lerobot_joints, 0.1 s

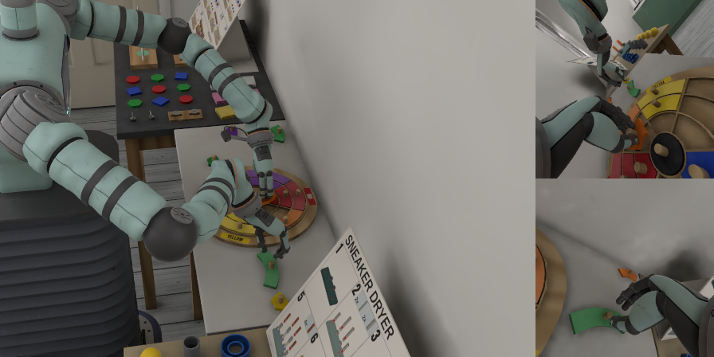R joints 55 53 -72 107 61 -104 140, 486 -231 58, 0 -1 -100, 82 -57 0, 18, tips 12 24 105, 20 55 106, 5 55 105. L joints 72 29 -83 70 122 -35 -46, 512 -35 62, 8 -15 -98, -6 99 -16, 6, tips 13 -28 105, 20 -47 105, 6 -47 105. Torso joints 282. Base. Camera 244 -1246 1051, 17 78 -61, 98 -20 3
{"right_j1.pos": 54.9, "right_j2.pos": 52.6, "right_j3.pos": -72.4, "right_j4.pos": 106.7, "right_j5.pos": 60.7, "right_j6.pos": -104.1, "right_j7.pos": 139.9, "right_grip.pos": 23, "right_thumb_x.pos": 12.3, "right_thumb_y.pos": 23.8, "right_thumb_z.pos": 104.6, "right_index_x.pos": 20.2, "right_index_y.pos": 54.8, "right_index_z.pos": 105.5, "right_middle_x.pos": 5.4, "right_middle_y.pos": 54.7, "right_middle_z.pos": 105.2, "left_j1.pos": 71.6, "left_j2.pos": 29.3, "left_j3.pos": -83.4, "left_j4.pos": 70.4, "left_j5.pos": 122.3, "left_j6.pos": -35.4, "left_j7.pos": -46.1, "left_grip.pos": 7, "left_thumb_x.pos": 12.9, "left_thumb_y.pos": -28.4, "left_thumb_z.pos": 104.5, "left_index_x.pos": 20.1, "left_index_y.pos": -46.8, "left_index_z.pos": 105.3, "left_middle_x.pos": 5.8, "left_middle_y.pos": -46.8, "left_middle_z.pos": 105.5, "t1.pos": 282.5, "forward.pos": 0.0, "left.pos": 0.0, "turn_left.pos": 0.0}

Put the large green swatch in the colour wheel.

{"right_j1.pos": 54.2, "right_j2.pos": 52.3, "right_j3.pos": -72.8, "right_j4.pos": 105.8, "right_j5.pos": 59.1, "right_j6.pos": -102.7, "right_j7.pos": 139.4, "right_grip.pos": 23, "right_thumb_x.pos": 12.2, "right_thumb_y.pos": 23.9, "right_thumb_z.pos": 104.6, "right_index_x.pos": 20.2, "right_index_y.pos": 55.5, "right_index_z.pos": 105.5, "right_middle_x.pos": 5.4, "right_middle_y.pos": 54.7, "right_middle_z.pos": 105.2, "left_j1.pos": 69.9, "left_j2.pos": 27.1, "left_j3.pos": -82.1, "left_j4.pos": 67.3, "left_j5.pos": 122.2, "left_j6.pos": -36.1, "left_j7.pos": -48.8, "left_grip.pos": 0, "left_thumb_x.pos": 14.0, "left_thumb_y.pos": -34.3, "left_thumb_z.pos": 102.5, "left_index_x.pos": 19.5, "left_index_y.pos": -44.5, "left_index_z.pos": 104.5, "left_middle_x.pos": 4.8, "left_middle_y.pos": -44.6, "left_middle_z.pos": 104.0, "t1.pos": 282.5, "forward.pos": 0.0, "left.pos": 0.0, "turn_left.pos": 0.0}
